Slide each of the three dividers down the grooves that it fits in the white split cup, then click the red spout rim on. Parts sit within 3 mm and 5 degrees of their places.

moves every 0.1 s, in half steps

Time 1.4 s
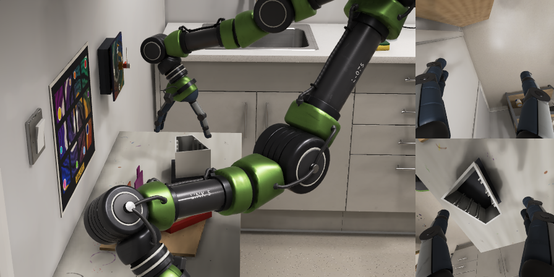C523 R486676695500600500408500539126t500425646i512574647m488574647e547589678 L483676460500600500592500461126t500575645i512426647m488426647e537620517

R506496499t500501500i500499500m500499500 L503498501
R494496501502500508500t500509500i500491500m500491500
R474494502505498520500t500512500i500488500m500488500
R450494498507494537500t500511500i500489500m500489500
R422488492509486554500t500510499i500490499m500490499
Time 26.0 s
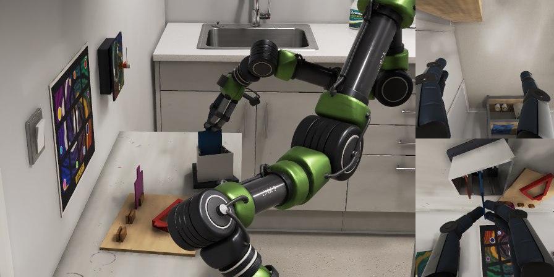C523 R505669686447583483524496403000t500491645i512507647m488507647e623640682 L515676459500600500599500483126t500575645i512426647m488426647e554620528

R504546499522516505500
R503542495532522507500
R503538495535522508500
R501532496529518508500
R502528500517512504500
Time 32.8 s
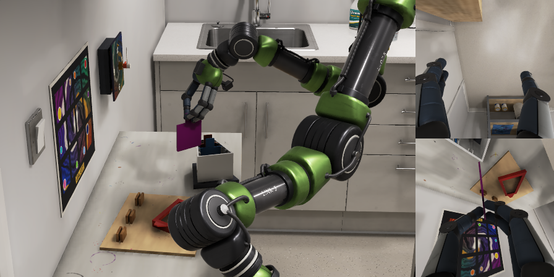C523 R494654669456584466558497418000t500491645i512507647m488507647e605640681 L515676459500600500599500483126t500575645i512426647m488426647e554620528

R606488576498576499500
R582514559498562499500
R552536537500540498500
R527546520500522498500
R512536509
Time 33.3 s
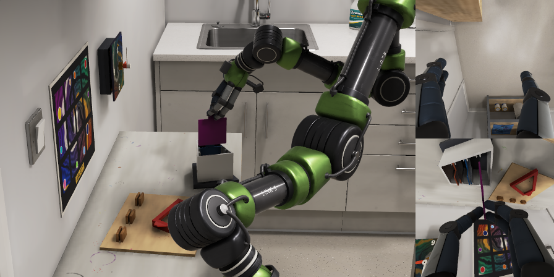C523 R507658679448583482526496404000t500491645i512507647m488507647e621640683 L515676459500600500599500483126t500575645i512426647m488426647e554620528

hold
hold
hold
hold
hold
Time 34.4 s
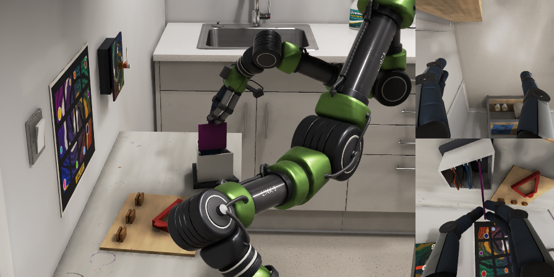C523 R507661679448584482526496403000t500491645i512507647m488507647e622640683 L515676459500600500599500483126t500575645i512426647m488426647e554620528

R503514503
R502514501
R502512501
R502510501
hold
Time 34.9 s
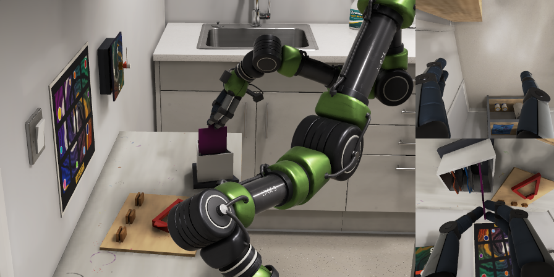C523 R507664679448584481526495404000t500491645i512507647m488507647e623640683 L515676459500600500599500483126t500575645i512426647m488426647e554620528

hold
hold
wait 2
R502514501
R502530501502502500500
R502544501505504503500
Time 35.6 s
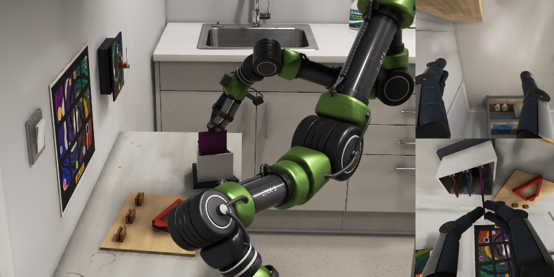C523 R507667679448584482526496403000t500491645i512507647m488507647e624640683 L515676459500600500599500483126t500575645i512426647m488426647e554620528

R502548500511508504500
R503546497522516507500
R505542495533522509500
R505536495535522508500
R503532495529518508500
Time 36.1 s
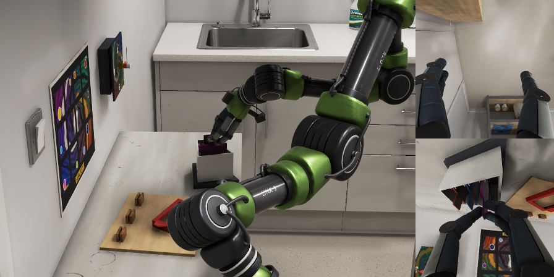C523 R507676679443582504514514402000t500490645i512507647m488507647e624640686 L515676459500600500599500483126t500575645i512426647m488426647e554620528

R502528500517512504500
R500526502t500503499i500497499m500497499
Rt500501500i500499500m500499500
R502508501t500499500i500501500m500501500
Rt500498500i500502500m500502500
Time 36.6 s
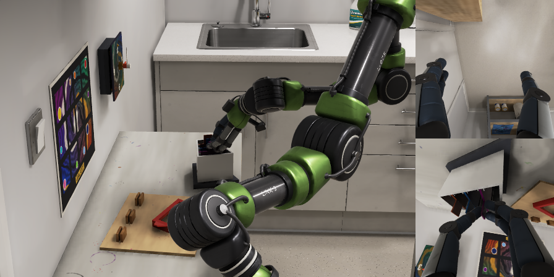C523 R507680679443581511510520402002t500489646i512508647m488508647e622640686 L515676459500600500599500483126t500575645i512426647m488426647e554620528

Rt500497500i500503500m500503500
R502500501
Rt500500499i500503500m500503500
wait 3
Rt500499501
hold
hold
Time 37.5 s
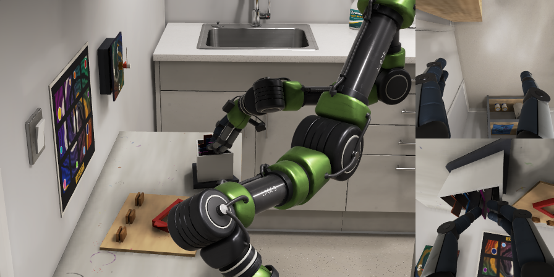C523 R507681679443581511510520402008t500487646i512512647m488512647e622640686 L515676459500600500599500483126t500575645i512426647m488426647e554620528

R502484500
R501464498t500497500i500504500m500504500
R501434498500504498500t500488500i500512500m500512500
R501416494499514496500t500480500i500520500m500520500
R489430472497542486500t500475500i500525500m500525500
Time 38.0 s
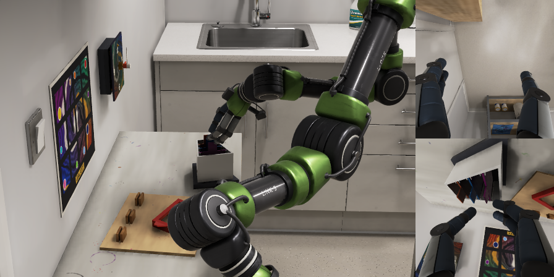C523 R507670678445582513505519402036t500472646i512526647m488526647e620640685 L515676459500600500599500483126t500575645i512426647m488426647e554620528

R476460442490570482500t500473500i500527500m500527500
R464498410472574494500t500473499i500528499m500528499
R460524390452566513500t500478499i500523499m500524499
R464536398435560528500t500486499m500515499
R472534416421562531500
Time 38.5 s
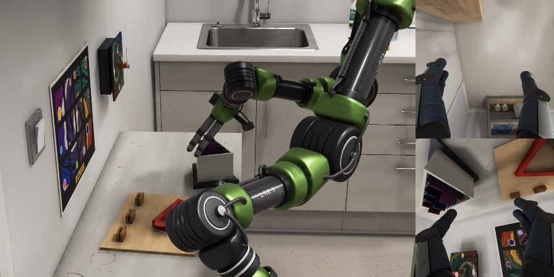C523 R500671661450585516464496407102t500440646i512559647m488559647e597639675 L515676459500600500599500483126t500575645i512426647m488426647e554620528

R479528435416566526500
R483524446416572518500 L505496503
R482522451417576507500
R481520455421580496500
R481518455425584485500
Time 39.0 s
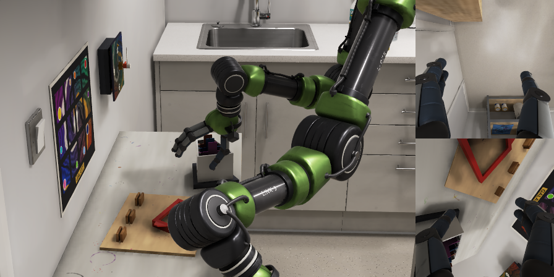C523 R495677647442581494426445463106t500438645i512561646m488561646e593639675 L515676459500600500599500483126t500575645i512426647m488426647e554620528

R481518453431586475500
R480518451438586463500
R477520446445584451500
R473524437456578436500
R467528428469572427500
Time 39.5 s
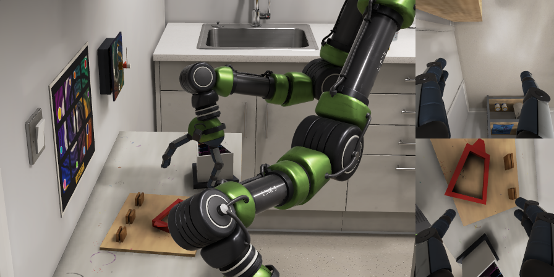C523 R490682635466593489411471534106t500438645i512561646m488561646e579634672 L515676459500600500599500483126t500575645i512426647m488426647e554620528

R464534416476562434500
R465540412484554448500
R478546431489538472500
R490546457495524489500
R500534482498512499500
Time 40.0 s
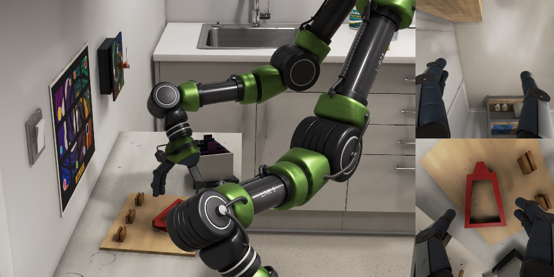C523 R484692620490599487422500562106t500438645i512561646m488561646e558623665 L515676459500600500599500483126t500575645i512426647m488426647e554620528

hold
R502506501
hold
hold
hold
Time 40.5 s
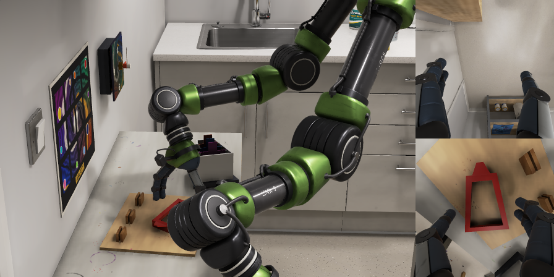C523 R484693620489599487423500563106t500438645i512561646m488561646e558622665 L515676459500600500599500483126t500575645i512426647m488426647e554620528

R502514501
R504530499t500505500i500495500m500495500
R504542499498500500500i500494500
R502542501t500505500i500494500m500495500
R502528501t500503501i500497501
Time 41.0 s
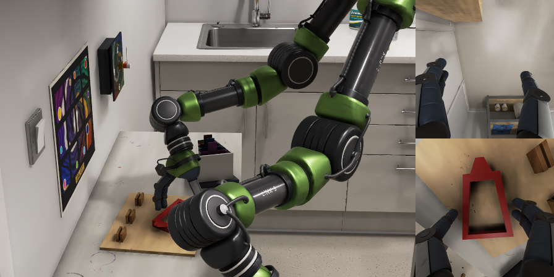C523 R484700620489598486422500563096t500443645i512555646m488556646e556621664 L515676459500600500599500483126t500575645i512426647m488426647e554620528

Rt500507501i500495501m500494501
Rt500503500i500497500m500498500
Rt500506500i500495500m500495500
Rm500496500
Rt500504500i500496500m500495500
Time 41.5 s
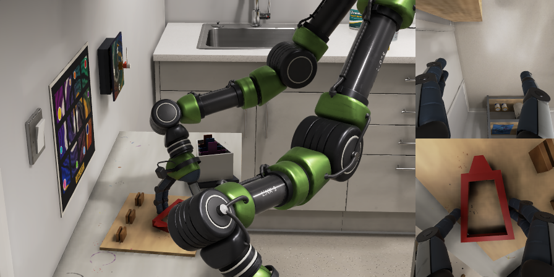C523 R484701620489598486422500563083t500450646i512549647m488551647e556621664 L515676459500600500599500483126t500575645i512426647m488426647e554620528

Rt500504500i500496500m500495500
Rt500499500i500496500m500501500
Ri500496500
Ri500495500
hold
Rt500502500i500499500m500498500
Rt500508500i500497500m500494500
Rt500512499i500493499m500491500
Ri500492499m500492500
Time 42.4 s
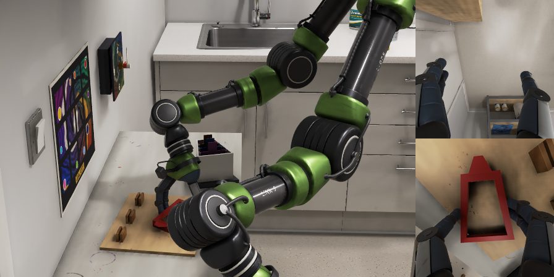C523 R484701620489598486422500563079t500451646i512545647m488550647e556621664 L515676459500600500599500483126t500575645i512426647m488426647e554620528

Rt500512499i500489499m500490500
Rm500489500
hold
Rt500511500
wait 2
R502478501
R503456503
R505426511500510500500
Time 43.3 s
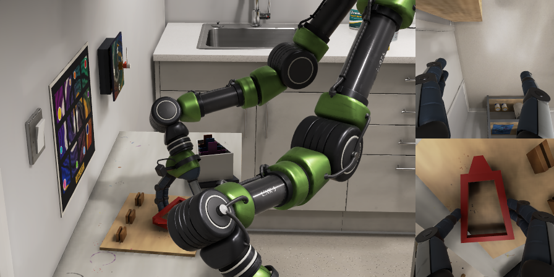C523 R484698620489598486423500563078t500451645i512545646m488549647e557622664 L515676459500600500599500483126t500575645i512426647m488426647e554620528

R510408524500524500500
R520410551500552500500
R528422576500578500500
R534442595500596500500
R536454602500606500500
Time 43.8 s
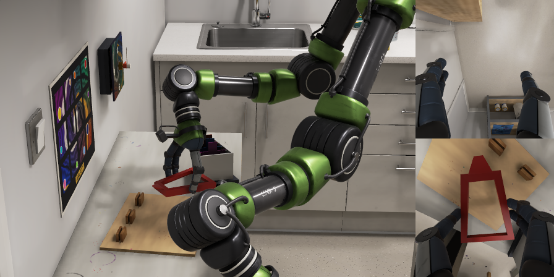C523 R487682631484598492452500588078t500451645i512544646m488549647e572632672 L515676459500600500599500483126t500575645i512426647m488426647e554620528

R537462604498608500500
R536464602498608500500
R534466603498608500500
R534466603500608500500
R534466603500608500500
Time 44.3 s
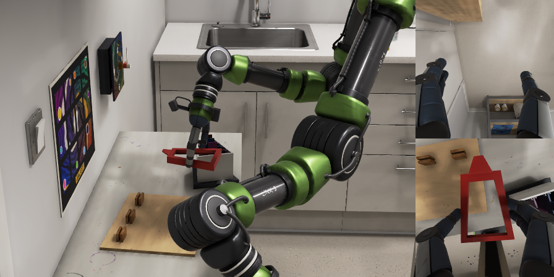C523 R494674653483598505529500596078t500451645i512544646m488549647e592639679 L515676459500600500599500483126t500575645i512426647m488426647e554620528

R534466603500608502500
R533466605500608502500
R533466605500606502500
R533468607500598500500
R533474607502586500500
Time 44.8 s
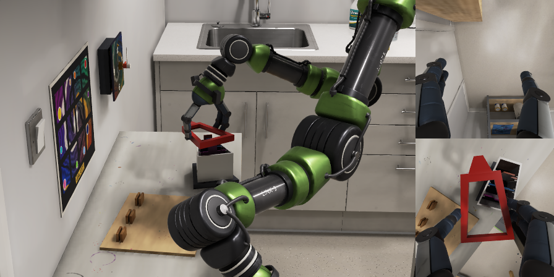C523 R501667675491599515587501549078t500451645i512544646m488549647e603640681 L515676459500600500599500483126t500575645i512426647m488426647e554620528

R526496584502560500500
R519516553502536500500
R510522526
hold
hold
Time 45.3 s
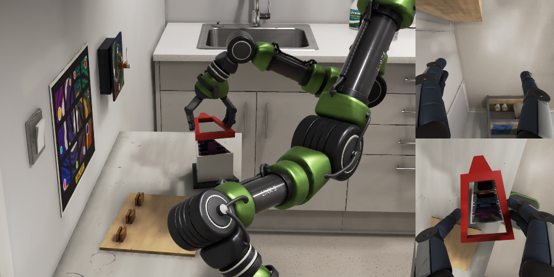C523 R504669686495598517597501523078t500451645i512544646m488549647e606640682 L515676459500600500599500483126t500575645i512426647m488426647e554620528

hold
hold
R502518501500500498500
R505536503498502499500
R505552503
R505556503
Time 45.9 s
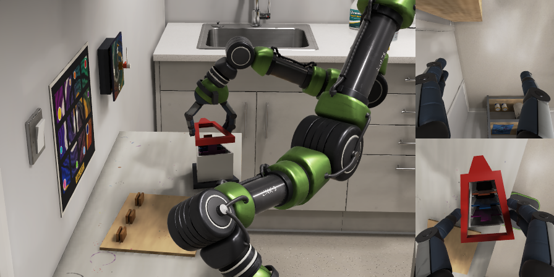C523 R504672686496599517598500522078t500451645i512544646m488549647e607641682 L515676459500600500599500483126t500575645i512426647m488426647e554620528

R502548501
R502538501500500500500
R502528501
R502522501
R502514501
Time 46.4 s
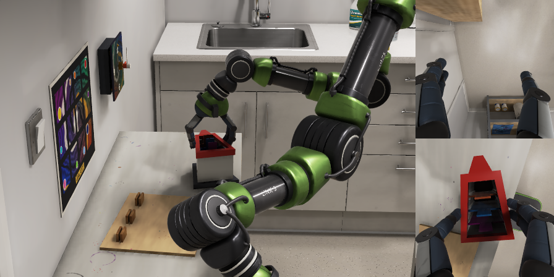C523 R504681686497599516598499522078t500451645i512544646m488549647e609641682 L515676459500600500599500483126t500575645i512426647m488426647e554620528

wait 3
Rt500522498i500482498m500482499
Rt500535494i500472496m500472497
Rt500540491i500468494m500468495
R502502501t500541490i500466493m500466495
R502508501
R502514501
R502520501
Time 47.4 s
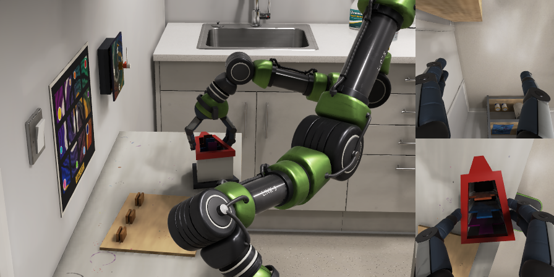C523 R504683686497599517598500522076t500453645i512544646m488549646e609641682 L515676459500600500599500483126t500575645i512426647m488426647e554620528

R504528501
R504532501
R504534501
R504534501
hold
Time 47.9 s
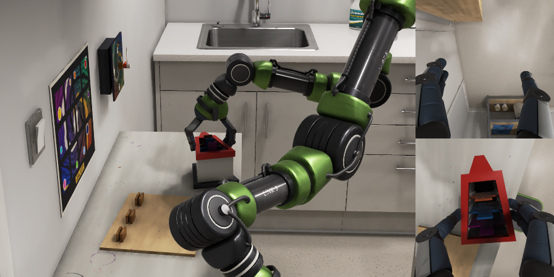C523 R504684686496598517598500522076t500454644i512545646m488549646e608640682 L516676459500600500599500483126t500575645i512426647m488426647e554620528

hold
hold
R507522503
R507510503
R506500501
R504494501
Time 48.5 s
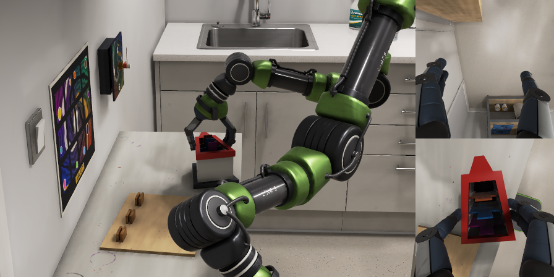C523 R504683686497599517598499522076t500454644i512545646m488549646e608641682 L515676459500600500599500483126t500575645i512426647m488426647e554620528

R504492501
hold
hold
R504494501
hold
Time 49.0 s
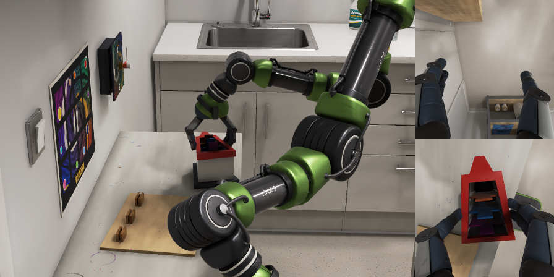C523 R505683686497599516598499522076t500454644i512545646m488549646e609641682 L515676459500600500599500483126t500575645i512426647m488426647e554620528

hold
R500498502t500536492i500469495m500469496
R500500502t500517499i500486499m500486500
R502500501t500499500i500500501m500501500
R502496501t500498500i500501500m500502500
R502482501t500498500i500503500m500503500
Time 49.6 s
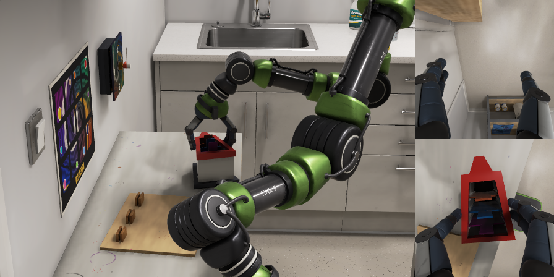C523 R504683686497599517598499522079t500452644i512546647m488551646e609641682 L515676459500600500599500483126t500575645i512426647m488426647e554620528

R502462501t500497500i500503500m500503500
R506436501t500490500i500510500m500508500
R513416501t500486500i500513500m500511500
R531406499t500490501m500507500
R553406498m500502500
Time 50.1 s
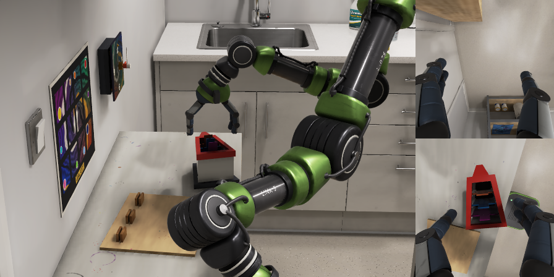C523 R506670686496599516598500522104t500439645i512559647m488562646e608641682 L515676459500600500599500483126t500575645i512426647m488426647e554620528

R573418497
R582432497
R573452497
R557468497
R533482500
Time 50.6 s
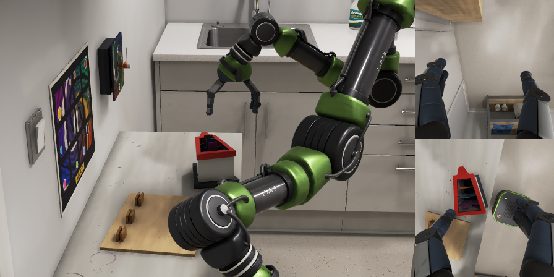C523 R520656685496599516598500522106t500438646i512561647m488561646e617640682 L515676459500600500599500483126t500575645i512426647m488426647e554620528

hold
hold
R502500501
hold
hold
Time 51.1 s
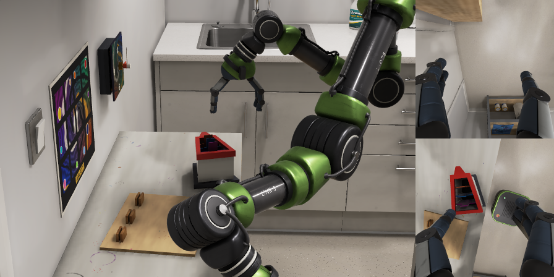C523 R522655685497599516598500522106t500438646i512561647m488561646e618640682 L515676459500600500599500483126t500575645i512426647m488426647e554620528

hold
hold
R502500501
hold
hold
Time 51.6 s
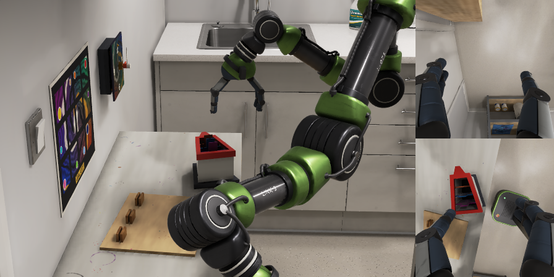C523 R522656685497599516598500522106t500438646i512561647m488561646e618640682 L515676459500600500599500483126t500575645i512426647m488426647e554620528

hold
hold
hold
hold
R502500501
done
